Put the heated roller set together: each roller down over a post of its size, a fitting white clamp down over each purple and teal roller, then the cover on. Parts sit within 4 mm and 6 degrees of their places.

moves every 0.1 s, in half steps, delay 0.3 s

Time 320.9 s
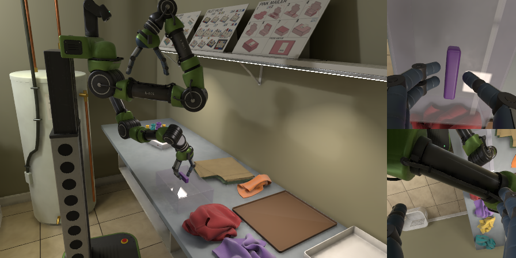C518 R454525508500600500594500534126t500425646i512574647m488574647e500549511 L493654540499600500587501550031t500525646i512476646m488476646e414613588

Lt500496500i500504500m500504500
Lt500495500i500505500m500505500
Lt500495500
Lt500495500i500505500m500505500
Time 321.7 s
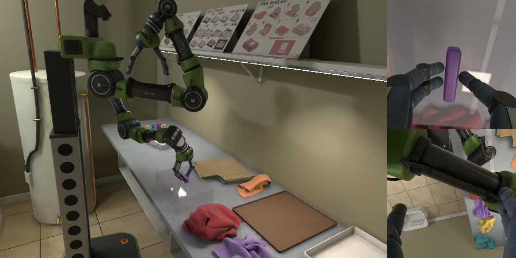C518 R454525508500600500594500534126t500425646i512574647m488574647e500549511 L493655540500600500587500550019t500518646i512482647m488482647e414613588

Lt500486493i500511495m500511495
Lt500477488i500517492m500518492
Lt500475486i500519491m500519491
Lm500520491
Li500519492
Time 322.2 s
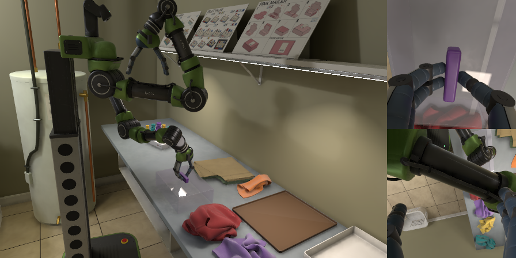C518 R454525508500600500594500535126t500425646i512574647m488574647e500549511 L493655540500600500587500550013t500515645i512485646m488485646e414613588

Lt500476488
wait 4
L496496500
hold
hold
L496478502
L496456504
L494426514
L493406526
L489398544
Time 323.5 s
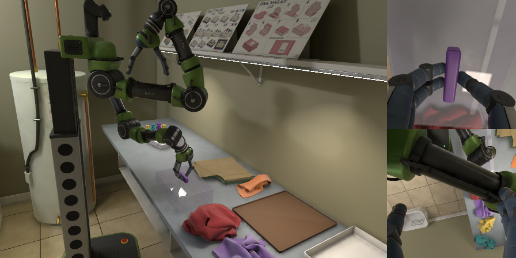C518 R454525508500600500594500534126t500425646i512574647m488574647e500549511 L493655540500600500587500550012t500514645i512485646m488485646e414613588

L486404560
L482418577500496502500
L481432589500494502500
L479446599500492502500
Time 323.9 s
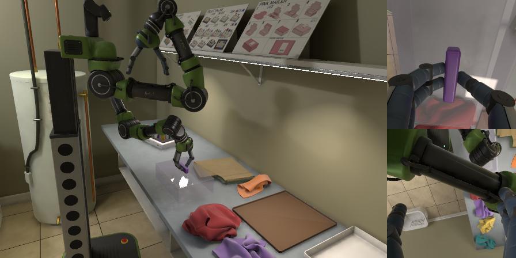C518 R454525508500600500594500534126t500425646i512574647m488574647e500549511 L492641543500600500587500550012t500514645i512485646m488485646e415613588

L477458605500492502500
L475468609500490502500
L475478611
L475484613500492502500t500477488i500520491
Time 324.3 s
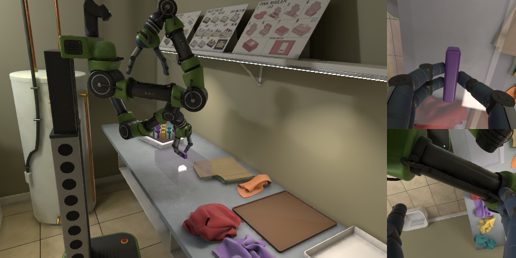C518 R454525508500600500594500534126t500425646i512574647m488574647e500549511 L490629557500600499585501552012t500514645i512485646m488485646e414616594

L475488613500492502500
L475490613500492500500
L475490613502492500500
L475490613502494500500
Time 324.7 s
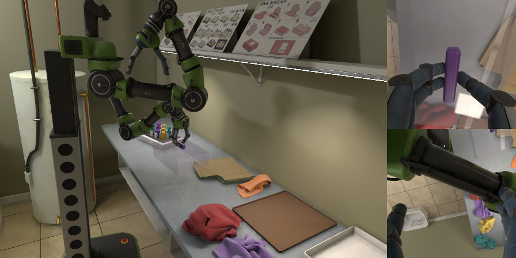C518 R454525508500600500594500534126t500425646i512574647m488574647e500549510 L486625576499600499583501556012t500514645i512485646m488485646e412620602

L475488611500494502500
L475490611500494502500
L475488611500492502500
L475490611500492500500
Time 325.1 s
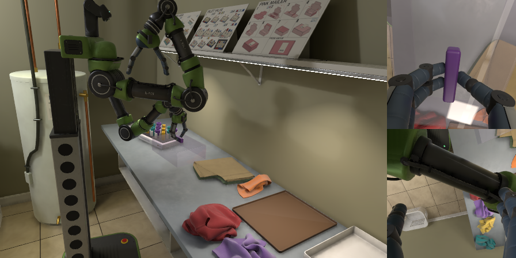C518 R454525509500600500594500534126t500425646i512574647m488574647e500549510 L482623595499600498580502560012t500514644i512485646m488485646e408624611

L475488611500492500500
L475490613500494500500
L475488613500494502500
L475490611500494502500
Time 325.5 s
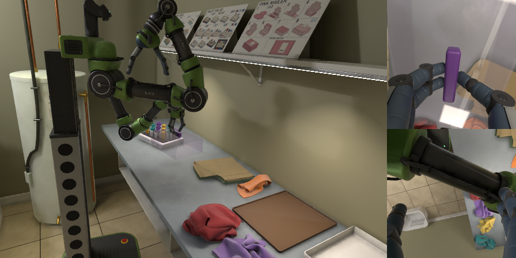C518 R454525509500600500594500534126t500425646i512574647m488574647e500549510 L478622614498600498577503563012t500514644i512485646m488485646e406627619

L475490611500492502500
L475492611502492500500
L475494611502492500500
L475496611500494500500
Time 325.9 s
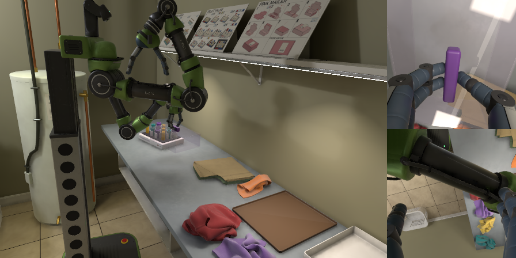C518 R454525509500600500594500534126t500425646i512574647m488574647e500549510 L474621633498600497575504566012t500514644i512485646m488485646e404628626

L475496613500494500500
L475498611500494500500
L475500607500494500500
L479502591
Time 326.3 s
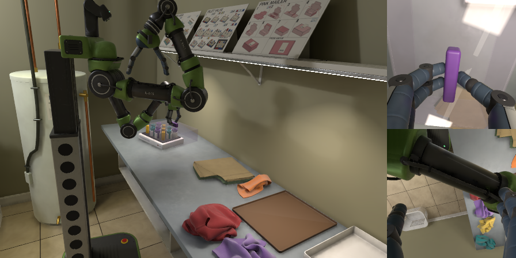C518 R454525509500600500594500535126t500425646i512574647m488574647e500549510 L470621652497600497572504570012t500514644i512485646m488485646e402629633

L482502569
L489500540502498500500
hold
hold
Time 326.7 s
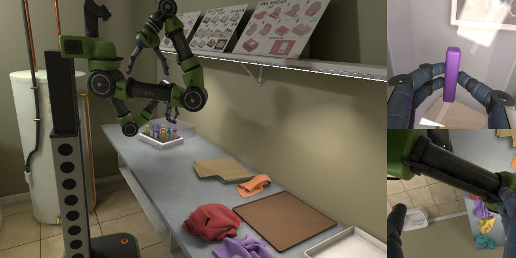C518 R454525509500600500594500534126t500425646i512574647m488574647e500549510 L467621671497600496569505572012t500514644i512485646m488485646e401628640

hold
hold
hold
hold
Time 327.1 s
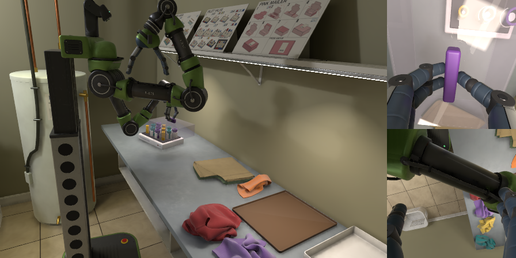C518 R454525509500600500594500534126t500425646i512574647m488574647e500549510 L465622676497600497569504572012t500514644i512485646m488485646e401628641

hold
L498498498
hold
hold
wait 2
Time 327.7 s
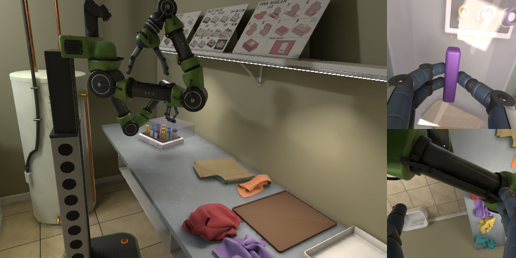C518 R454525509500600500594500535126t500425646i512574647m488574647e500549510 L466622676497600497569504572012t500514644i512485646m488485646e401628641

B499507500
B498520500
Lt500478489i500521490 B496535500
B494547500
B493556501
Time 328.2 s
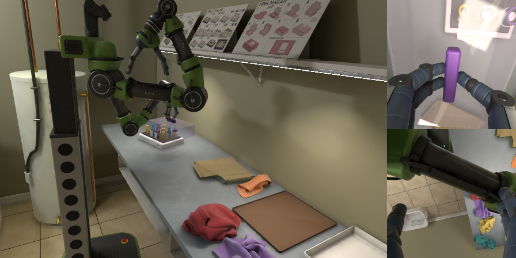C518 R454525509499600500594500535126t500425646i512574647m488574647e500549511 L465622676497600497569504572012t500514644i512485646m488485646e400628642

L492498508 B492562501
B492563500
B492560500
B494554500
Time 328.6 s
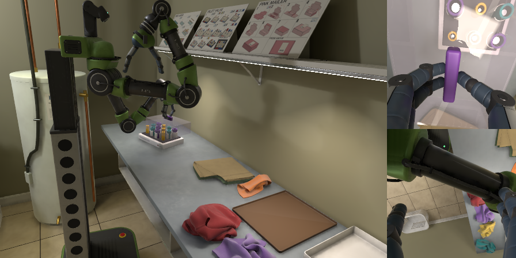C518 R445525526500600500594500535126t500425646i512574647m488574647e492548528 L457622692497600497569504572012t500514645i512485646m488485646e392628658

B495544500
B496532500
B497518501
hold
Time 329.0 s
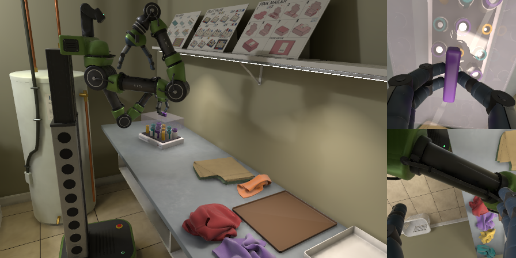C518 R433524549500600500594500535126t500425646i512574647m488574647e480549549 L445622716497600497569504573012t500514645i512485646m488485646e380628680

hold
hold
hold
hold
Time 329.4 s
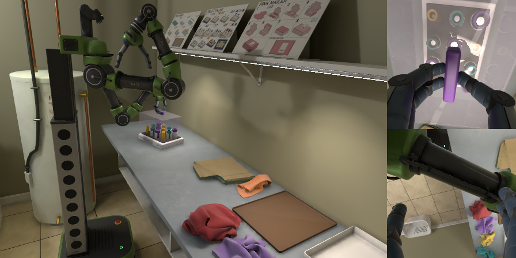C518 R429524558500600499594500535126t500425646i512574647m488574647e476549557 L440622724497600497569504573012t500514645i512485646m488485646e376628689

hold
hold
hold
hold
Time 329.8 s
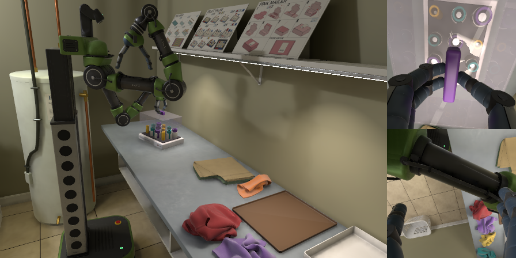C518 R430525555499600500594500535126t500425646i512574647m488574647e476549557 L441622722497600497569504573012t500514645i512485646m488485646e376628688

hold
hold
hold
L502512500
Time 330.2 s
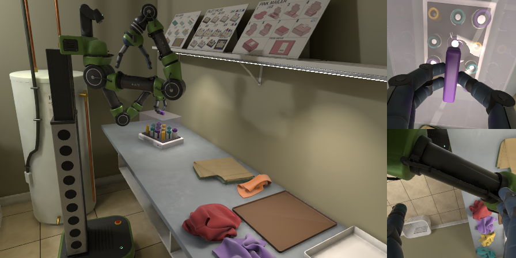C518 R430525556500600500594500535126t500425646i512574647m488574647e476549558 L441622723497600497569504573012t500514645i512485646m488485646e376628688

L506530498502498498500
L506554496
L502568498
L498574498
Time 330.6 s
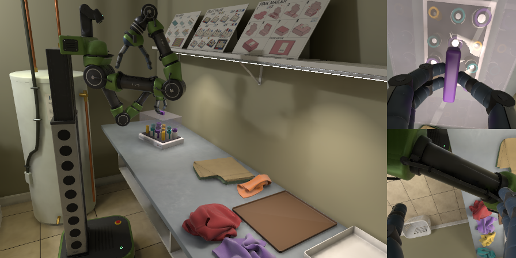C518 R430525556500600500594500535126t500425646i512574647m488574647e476549557 L441622723497600497569504573012t500514645i512485646m488485646e376628688

L498574500
L496560500
L498542500
L498528500
